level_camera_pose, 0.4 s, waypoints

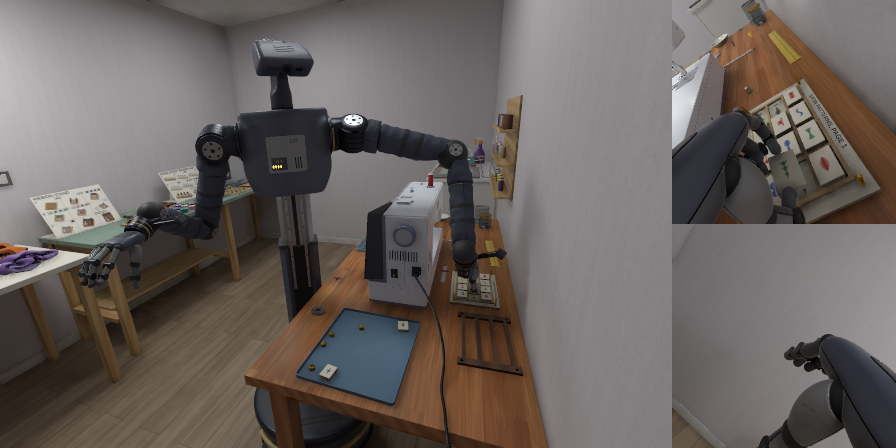R -529 322 674, -5 85 -53, -7 -53 -85, 96, tips 15 -12 123, 21 106 124, 4 106 125, -13 107 122, -28 104 102. L 447 585 1016, 18 98 3, -34 9 -94, 24, tips 16 -20 107, 16 -74 108, 7 -45 62, -10 -43 56, -22 -42 51. Base. Camera 644, -2 30 95, 100 7 0
R368580419495585447493447415096t500500500i500500500m500500500r500500500l500500500 L612646504518598503466509406024t500500500i500500500m500500500r500500500l500500500 B500500500

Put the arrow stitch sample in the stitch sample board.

R368581418 L613654506518598503466509406009t500491498i501509497l501500501
